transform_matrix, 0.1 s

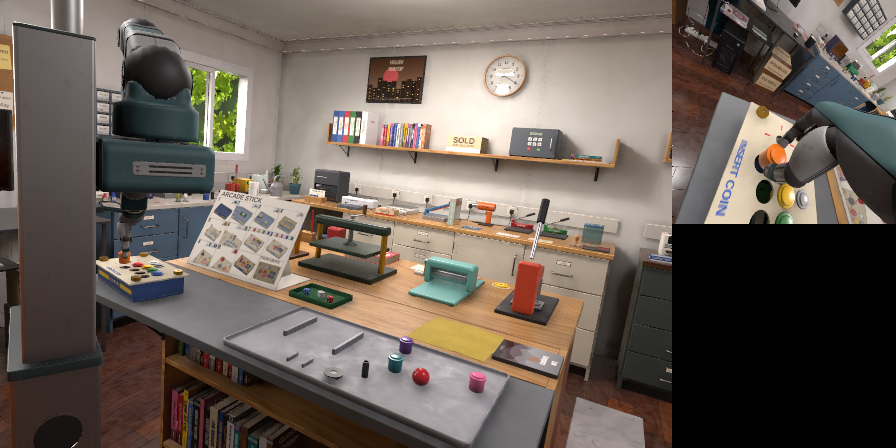R 105 526 108, 0 0 -100, 12 99 0, 17, tips 16 24 125, 16 66 125, 7 45 63. Base. Camera -138 -836 452, 58 80 -16, 82 -57 9
matrix: -0.993 0.117 -0.002 0.105 0.117 0.993 0.003 0.526 0.002 0.003 -1.000 0.108; gripper: 0.017; thumb: 0.016 0.024 0.125; index: 0.016 0.066 0.125; middle: 0.007 0.045 0.063
base: 0.000 0.000 0.000

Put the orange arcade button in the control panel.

matrix: -0.993 0.116 -0.004 0.106 0.116 0.993 0.004 0.526 0.004 0.004 -1.000 0.105; gripper: 0.002; thumb: 0.017 0.035 0.122; index: 0.017 0.057 0.123
